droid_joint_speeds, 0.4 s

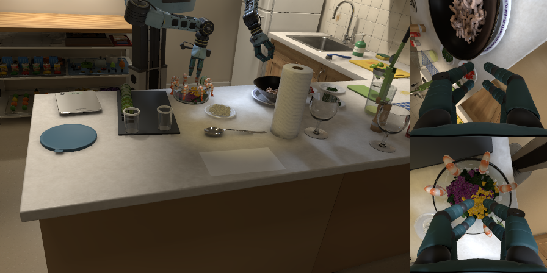R joints 66 35 -89 103 71 -89 -69, 404 -121 1032, -10 -10 -99, -74 67 0, 13, tips 18 -15 131, 19 15 131, -19 15 131, -19 -15 131. L joints 70 70 -95 118 35 -59 76, 511 308 1074, 57 12 -81, -80 -13 -58, 15, tips 19 16 131, 19 -15 131, -19 -16 131, -19 15 131. Torso joints 913. Base. Camera 1552 -1268 1570, -59 65 -47, 70 70 9

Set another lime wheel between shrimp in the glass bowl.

[-0.22, 0.73, 0.26, 0.14, 0.10, 0.25, 0.93, 0.88, 0.000, 0.000, 0.000, 0.000, 0.000, 0.000, 0.000, 0.000, 0.000, 0.000, 0.000, 0.000, 0.00, 0.00, 0.00, 0.00, 0.00, 0.00, 0.00, 0.87, 0.000, 0.000, 0.000, 0.000, 0.000, 0.000, 0.000, 0.000, 0.000, 0.000, 0.000, 0.000, 0.000, 0.000, 0.000, 0.000]
